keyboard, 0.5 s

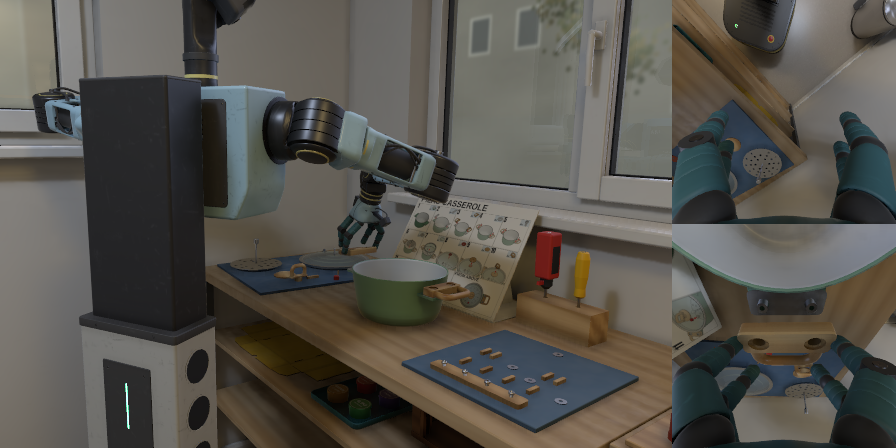R 62 297 1463, -21 94 28, -81 -1 -59, 87, tips 18 -49 130, 19 54 130, -19 39 132, -19 -36 131. L -389 158 1449, 0 100 -1, -99 0 13, 112, tips 19 66 131, 19 -66 131, -19 -66 131, -19 66 131. Base. Camera 446, 0 16 99, 100 -1 0

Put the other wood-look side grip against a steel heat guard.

R> d7 f9 s11 i4 j3 x16 thumb 0 14 -2 index 0 -22 -3 middle 0 -21 -2 ring 0 22 -3
